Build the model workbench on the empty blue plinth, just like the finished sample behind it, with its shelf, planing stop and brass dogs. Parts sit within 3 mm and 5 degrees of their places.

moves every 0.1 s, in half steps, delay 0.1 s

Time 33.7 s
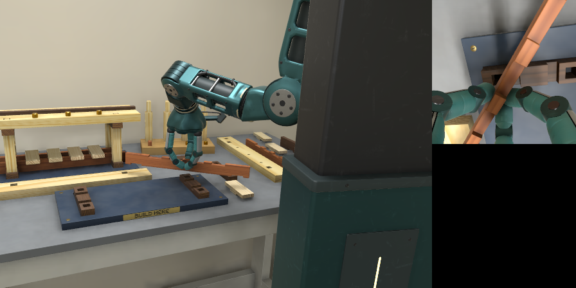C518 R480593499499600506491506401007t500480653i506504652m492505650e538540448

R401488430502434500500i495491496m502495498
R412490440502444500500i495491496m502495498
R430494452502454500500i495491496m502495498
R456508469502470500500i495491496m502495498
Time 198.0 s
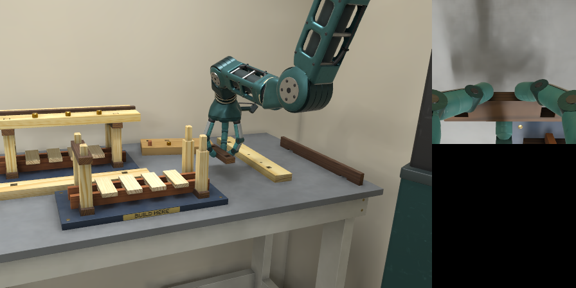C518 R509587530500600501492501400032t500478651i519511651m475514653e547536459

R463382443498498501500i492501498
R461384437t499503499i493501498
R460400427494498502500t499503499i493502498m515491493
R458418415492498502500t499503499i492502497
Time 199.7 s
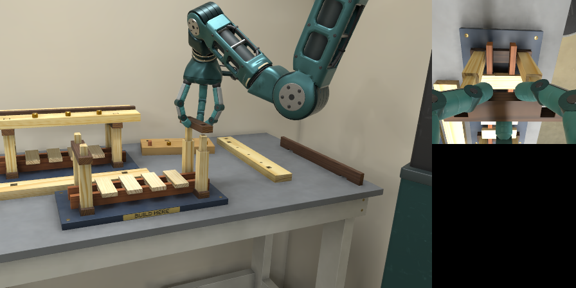C518 R494564497495600494495494400032t500478651i519511651m475514653e544537451

R500508500t499503499i493502498
R499506498t499503499i493502498
R500504500t499503499i493502498
R502504499t499503499i493502498
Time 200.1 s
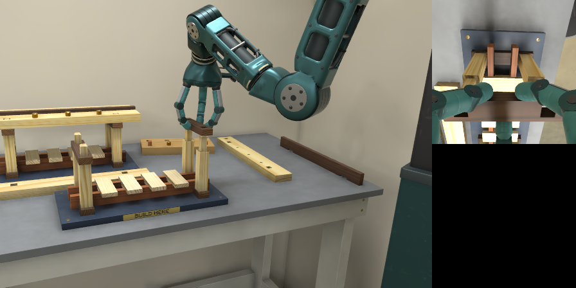C518 R494565497495600495495495400032t500478651i519511651m475514653e545537450

R502506499t499503499i492502498
R500506500t499503499i492502498
R500508500t499503499i492502498
R500510500t499502499i492502498
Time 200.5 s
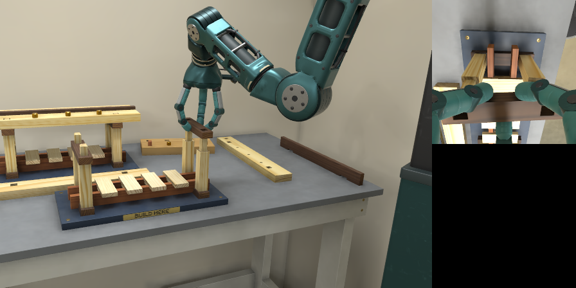C518 R494566497495600495495495400032t500478651i519511651m475514653e545537450

R500514500t499502499i492502498
R500514500i492502498
R500514500t500504499i492496497m513492495
R501514502
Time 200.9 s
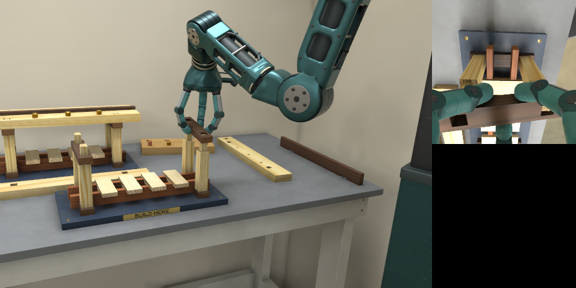C518 R494568496495600495495495400031t500478651i518510651m475514653e546538449

R499514503
R499514503
R500514500
R500512500t500504499i495497498m512493496
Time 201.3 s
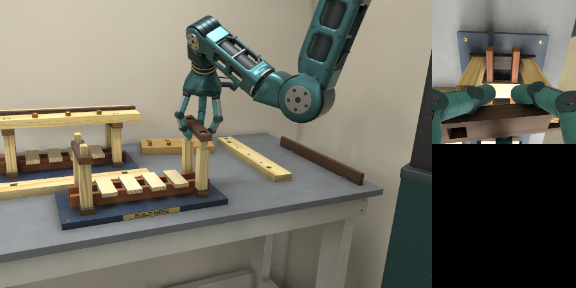C518 R494571497495600495495494400017t500482650i513508649m484509649e547538449

R500510500
R500510500t500503499i497498499
R500510500t500503499i497498499m503498499
R500510500t500503500
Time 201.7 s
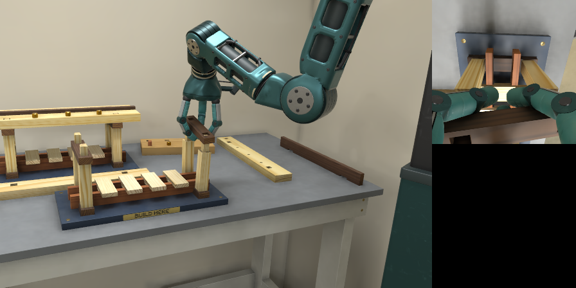C518 R494574497495600495495495400009t500485649i510506648m490506648e547538448

R500508500i498499500m502499500
R500506500t500502500i498499500m502499500
R500504500t500502500i498499500m503499500
Rt500502500i498499500
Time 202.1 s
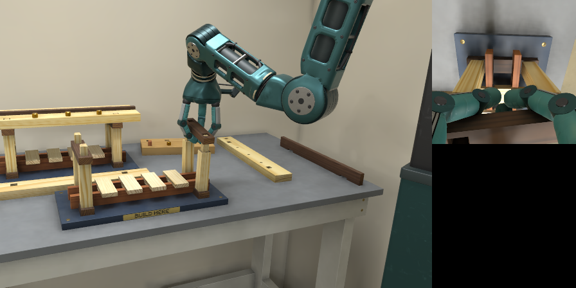C518 R494575497495600495495495400003t500488649i508504648m492505648e548538448

Rt500494504i508505505m493504505
Rt500496502i504502503m497502502
R500496500t500496503i505503504m495503504
R500482500500502500500t500501500i499499500m501499500
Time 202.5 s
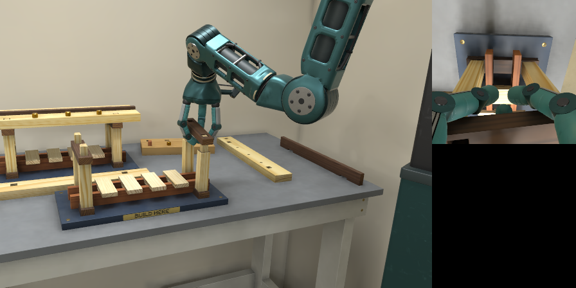C518 R494575497495600495495495400012t500484652i512507651m488507651e548538448

R498464501500504500500t500503499i497498499m503498499
R495450506499516498500t500498499i501501499m499501499
R489444512499530498500t500487501i512507501m489506500
R481454519499546496500t500480501i519511501m483510500
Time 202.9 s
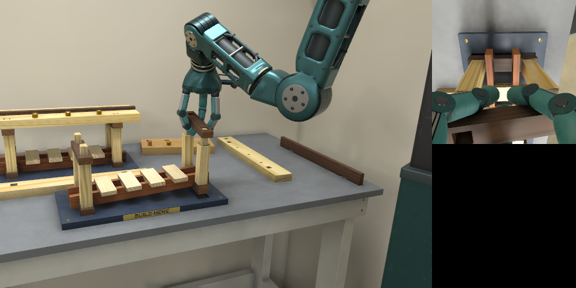C518 R493566498495600495483495402018t500482652i514508651m485509652e543537451

R474470525499560496500t500483501i518511501m483510500
R463482541504564501500i514508500m488507500
R452488555511562507500i509505500m493504500
R445492566514558512500m497501499
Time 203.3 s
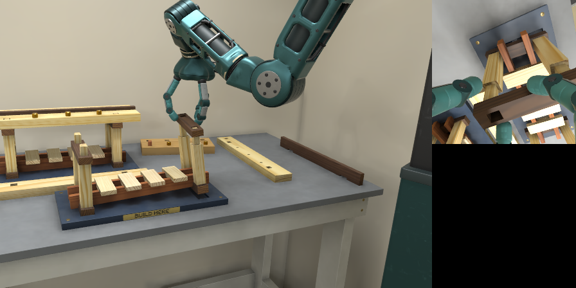C518 R485562506493600501443497418058t500465653i534519652m466519652e530531459

R442496569513556515500i499499500m501499500
R440500569512556519500i496498500m503498500
R439502566507558523500m504498500
R439504559502562527500
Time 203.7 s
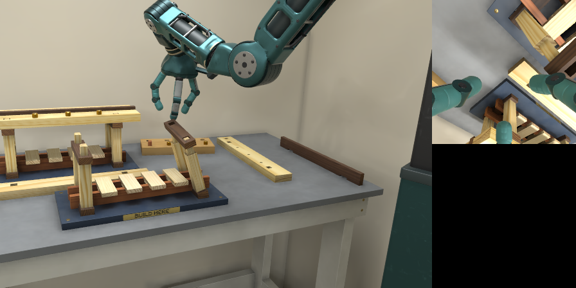C518 R473562520484598513416493447056t500465653i532519652m468519652e520522468

R441506552499566530500
R446508542493572532500
R450508535487578531500
R460508527482584529500
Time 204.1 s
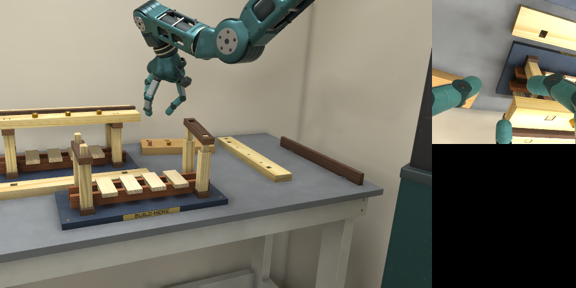C518 R461563530472594520404472495055t500465653i531518652m469518652e512511477

R470508518479590526500
R483504512476592522500
R494500506475592521500
R500496500474592519500
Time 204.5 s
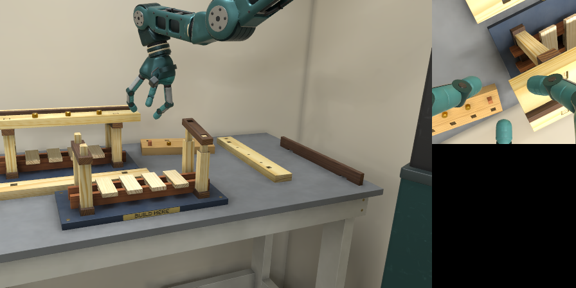C518 R456564533471593525428462558055t500465653i531518652m469518652e510502485

R505494494474592517500
R510490491474590517500
R515490482471588515500
R523486474468582512500
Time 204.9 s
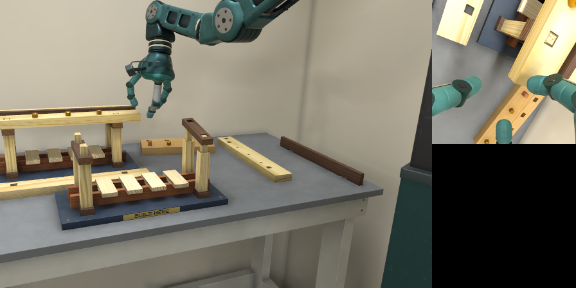C518 R458562531477594524484472594055t500465653i531518652m469518652e515506487

R531486467467578508500
R540486462467572502500
R548488460470566497500
R554490460473562494500
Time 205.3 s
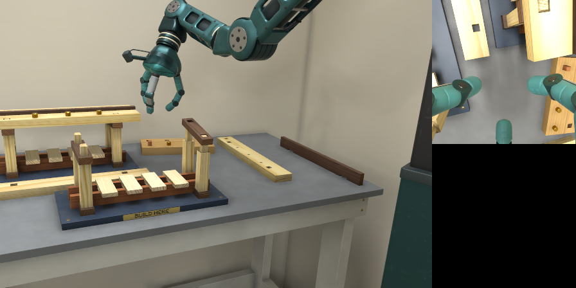C518 R466559523484598513535493593055t500465653i531518652m469518652e524516483

R560494458476558491500
R563496459479556486500
R561498462482556485500
R551498469489562487500
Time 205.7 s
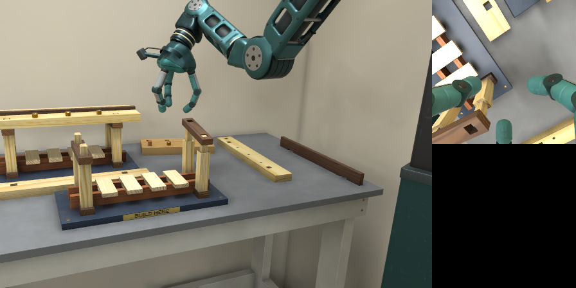C518 R479558514495600502570502572055t500465653i531518652m469518652e532524477

R538498475493566492500
R526496481496570495500
R520496485497574499500
R517494488500574500500
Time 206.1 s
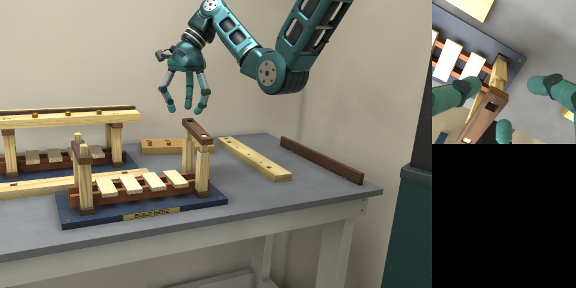C518 R486558510500600500596500529055t500465653i531518652m469518652e539531469

R517494488500572500500
R515494489500568500500
R513496489500560500500
R508498493499544498500
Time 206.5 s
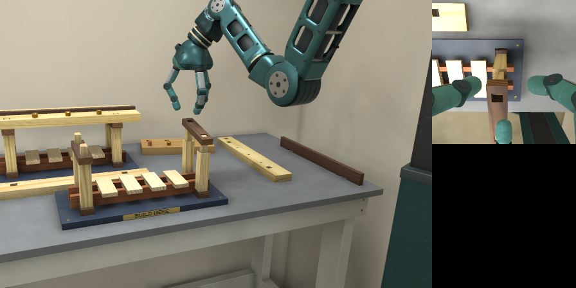C518 R489556508499600500598501481055t500465653i531518652m469518652e543534462

R506500494499528498500
R503500497502514499500
R502500499
R500500500
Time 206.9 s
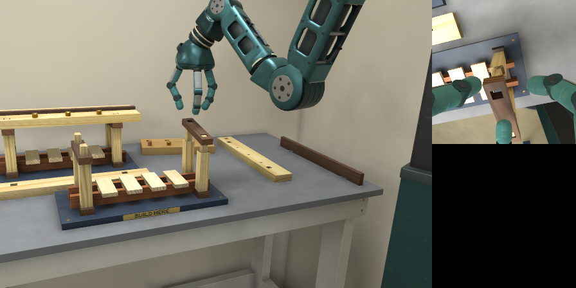C518 R490556507500600500595500467055t500465653i531518652m469518652e543535460

hold
R498500501500498500500
R497500503500488500500
R495500504500476500500
R490500507500460500500
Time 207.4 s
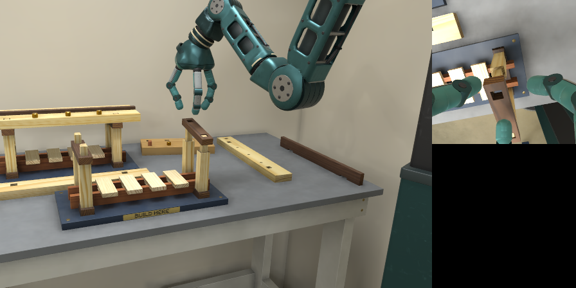C518 R489556507500600501596500473055t500465653i531518652m469518652e543535461

R486500509500446500500
R483500512498434501500
R481500512498428501500
R481500512500426500500
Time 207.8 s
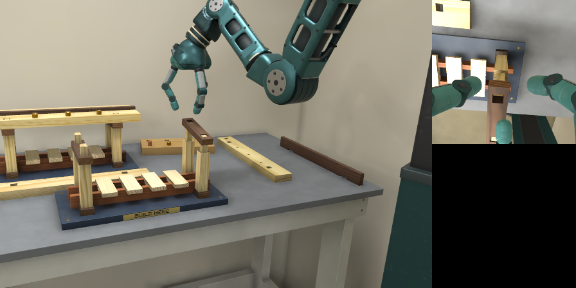C518 R486556509500600500599500513055t500465653i531518652m469518652e539531468

R479500513500426500500
R470500518503428503500
R459498523505434509500
R446498530511438513500
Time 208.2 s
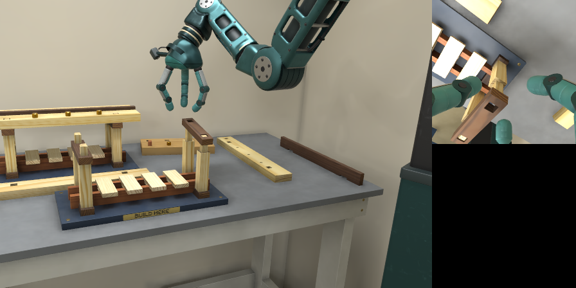C518 R481556513498600501579501561055t500465653i531518652m469518652e532525476

R438496537514444517500
R433498540519444515500
R436502542523444512500
R440504542528440508500
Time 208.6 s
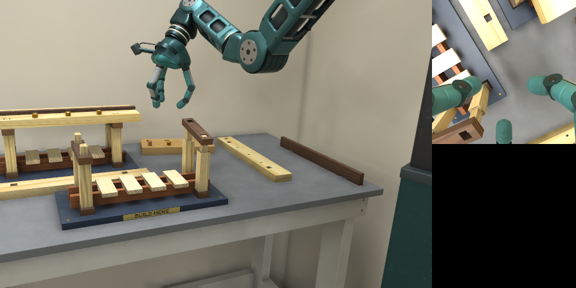C518 R468556520486599509547499588055t500465653i531518652m469518652e524516483

R446506542532436507500
R454508540534428502500
R462510537534422495500
R472508530534418489500
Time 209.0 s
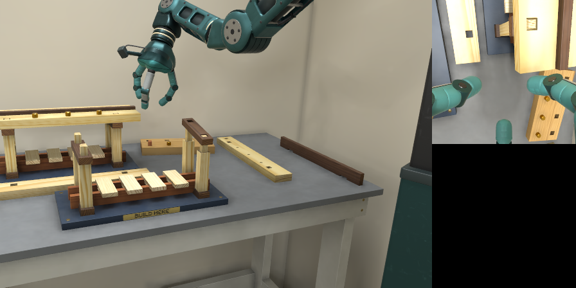C518 R457558529477595521501478598055t500465653i531518652m469518652e515505487

R479506521534412487500
R485504513535410485500
R490500507535408485500
R496496501536406482500
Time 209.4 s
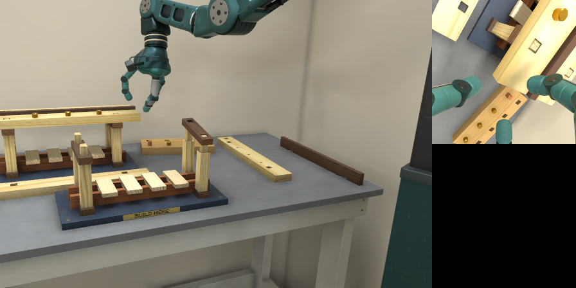C518 R453559534470591527443460571055t500465653i531518652m469518652e509500486

R506492498537404478500
R518490490535406472500
R532488481533410466500
R547488470528416462500
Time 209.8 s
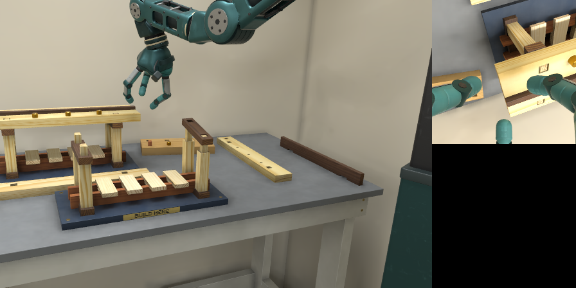C518 R455557533466590527407463508055t500465653i531518652m469518652e510510478

R556488459523422459500
R565490448516430459500
R568492438511438461500
R568496430506444465500
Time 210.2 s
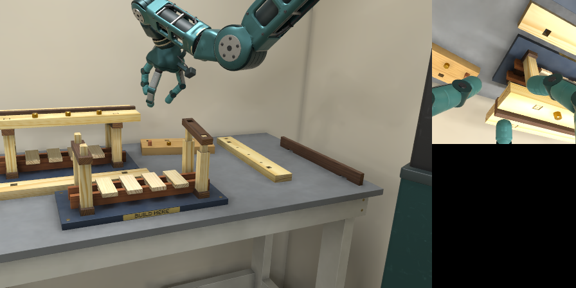C518 R467555524478594525412492454055t500465653i531518652m469518652e518522466

R566502424498446467500
R567508422493448471500
R567510422490448476500
R564510425491446480500
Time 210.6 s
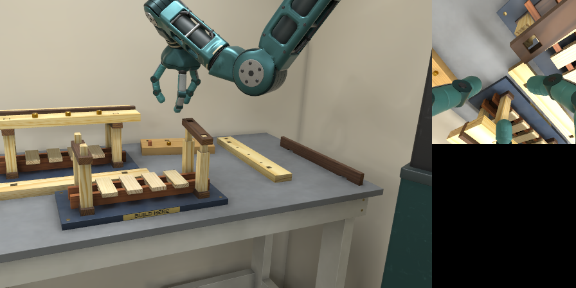C518 R481555508491598518436508424055t500465653i531518652m469518652e529531456

R557508436492442482500
R541506451498442486500
R528504468501444491500
R517502480503456495500
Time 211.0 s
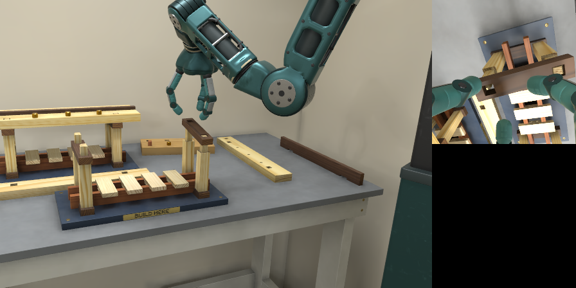C518 R492557496496599512473511404055t500465653i531518652m469518652e542537448

R511500488503472497500
R507500496501486497500
R502500499
hold
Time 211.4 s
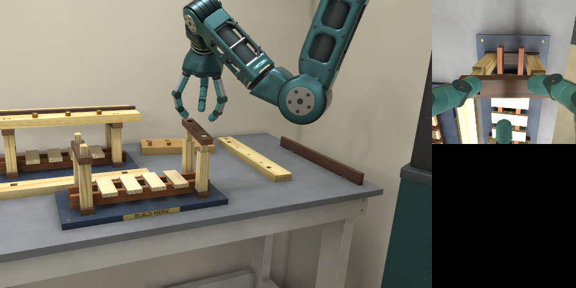C518 R494557494496599513492513401055t500465653i531518652m469518652e545538446

hold
R500516500
R500530500501500502500
R503536501
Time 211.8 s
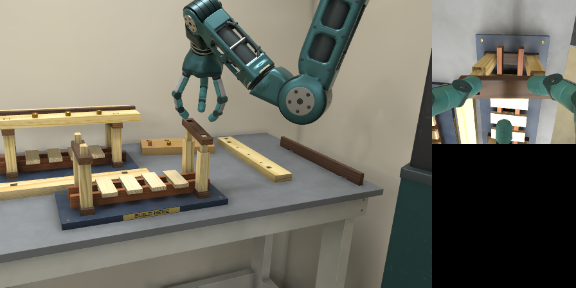C518 R494559494496599513491512401055t500465653i531518652m469518652e547538445

R503534501
R500532500
R500526500t500503500i498499500m502499500
R500514500t500509500i493496500m507496500
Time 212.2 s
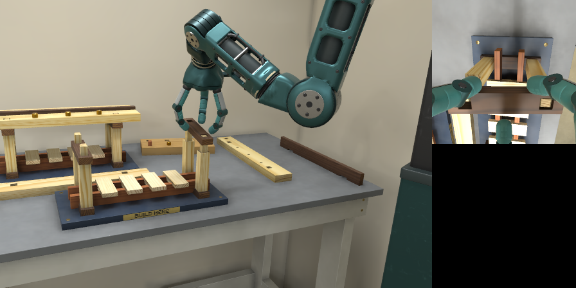C518 R494566494496599513491513401054t500465653i531518652m469518652e550539444

R500506500t500512500i490494500m510494500
Rt500512500i490494500m510494500
Rt500512500i490494500m510494500
Rt500506500i501500500m499500500
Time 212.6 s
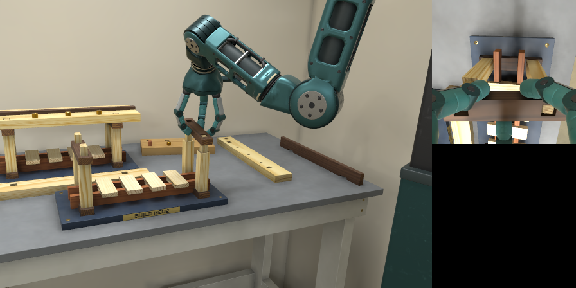C518 R494567494495599513491513401036t500476653i522513653m475514653e550539444

Rt500503498i498499499m504497498
Rt500504497i495497497m510494496
Rt500507496i490494496m515491494
Rt500509496i489494495m516491493
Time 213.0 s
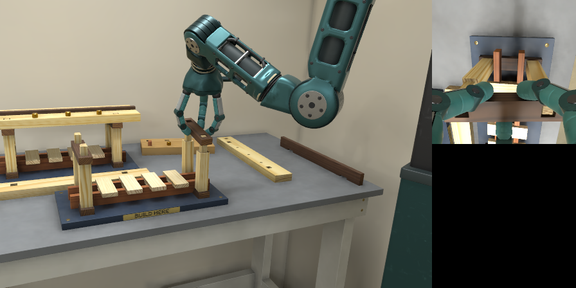C518 R494567494496599513491513401033t500478653i520511652m474515653e550539444

Ri491495496
Rm515491494
hold
hold
R501496502496502501500
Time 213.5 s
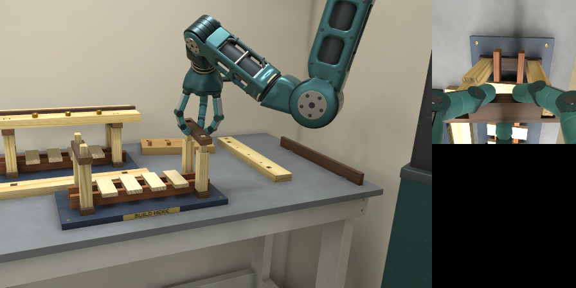C518 R494567494496599513491513401029t500481651i517510651m474515653e550539444

R499494504492502502500
R500492506490500503500
R501492508490500501500
R501492508492500501500
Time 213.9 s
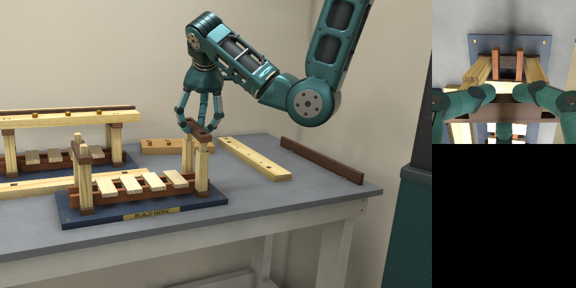C518 R494566495494600507490506401029t500481651i517510651m474515653e548539446

R502492506492500501500
R501492504490502501500
R500492506490502501500
R500494506492500501500
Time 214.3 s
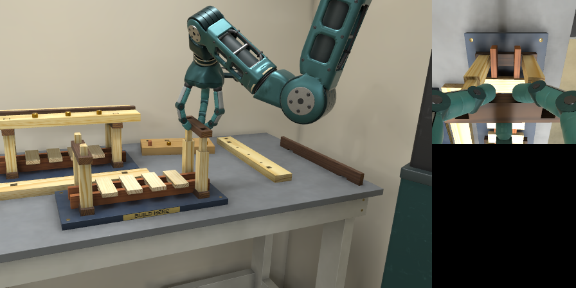C518 R494564496494600500490499401029t500481651i517510651m474515653e546538448

R502494506494500500500
R501496504496500501500
hold
hold
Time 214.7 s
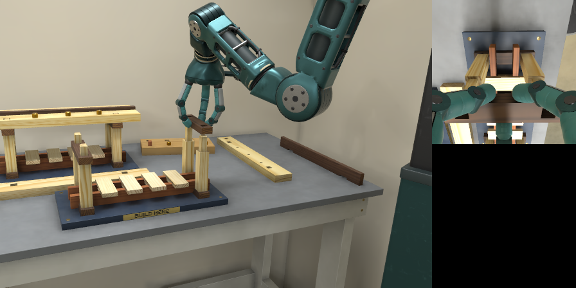C518 R495564497493600497490496401029t500481651i517510651m474515653e545538450

hold
R500502500
R500508500497500499500
R501510497
hold
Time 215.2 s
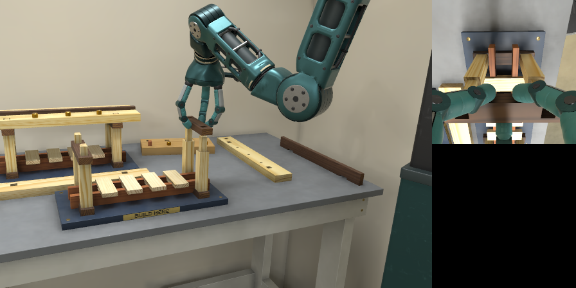C518 R495565496494600496490495401029t500481651i517510651m474515653e546538450

R500502500
R500502500
R500504500
R500504500
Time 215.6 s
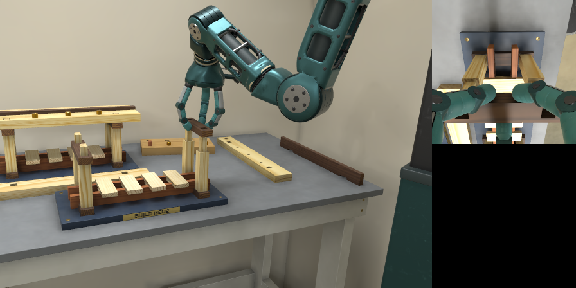C518 R495566496494600496490495401029t500481651i517510651m474515653e546538449

R500506500
R500508500
R500510500
R500512500
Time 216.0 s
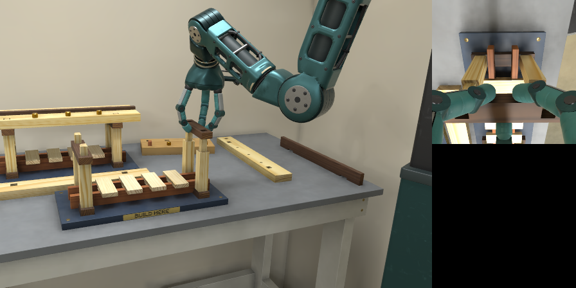C518 R495567496493600496490495401029t500481651i517510651m474515653e546538449

R500512500
R500512500
R500510500
R500512500
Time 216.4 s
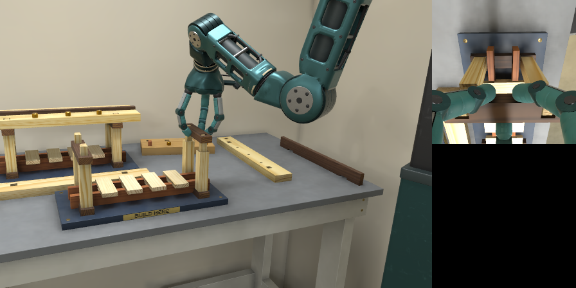C518 R495570496494600496490495401029t500481651i517510651m474515653e547538448

R500512500
R500512500
R500510500
R500510500
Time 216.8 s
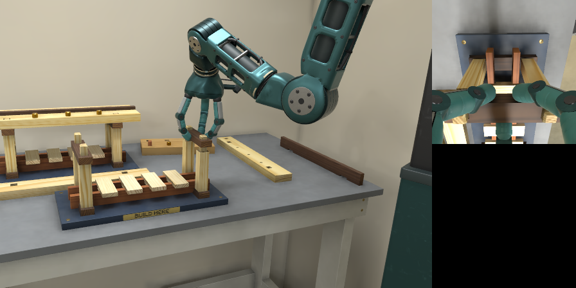C518 R495572496494600496490495401029t500481651i517510651m474515653e548538448

R500510500
R500510500
R500510500
R500508500
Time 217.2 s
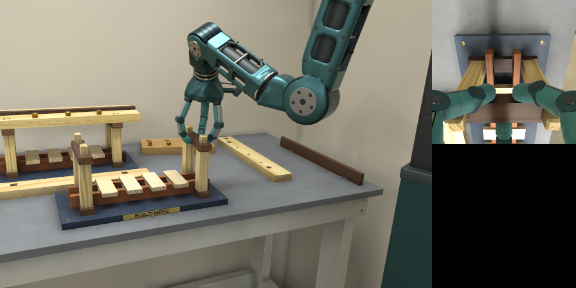C518 R494574496494600496490495401029t500481651i517510651m474515653e549538447

R502506499
R502502499
hold
hold
Rt500505498i495497498m512493496
